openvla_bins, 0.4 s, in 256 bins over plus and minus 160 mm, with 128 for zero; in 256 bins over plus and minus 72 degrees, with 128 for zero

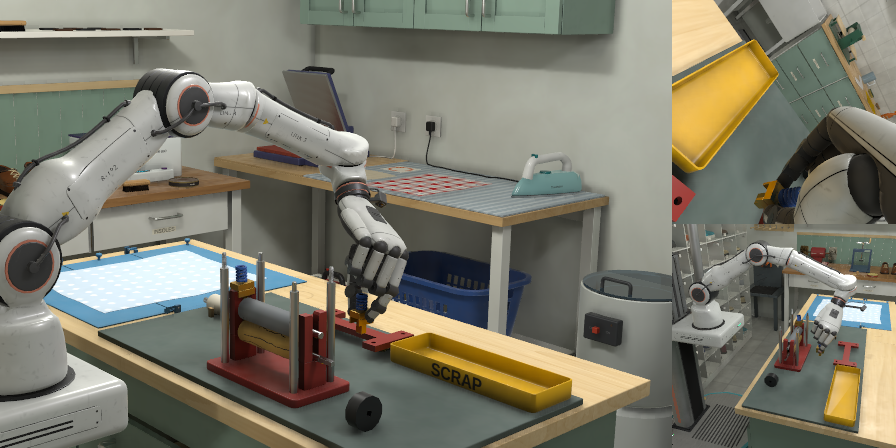R 48 149 1827, -27 96 -3, 67 17 -72, 8, tips 22 47 176, 22 88 178, 10 64 89, -15 60 80, -31 59 73. Base. Camera 660, 1 -98 -21

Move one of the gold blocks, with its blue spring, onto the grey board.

127 176 138 128 128 128 0 128 128 128 128 128 128 128 128 128 128 128 128 128 128 128 128 128 128
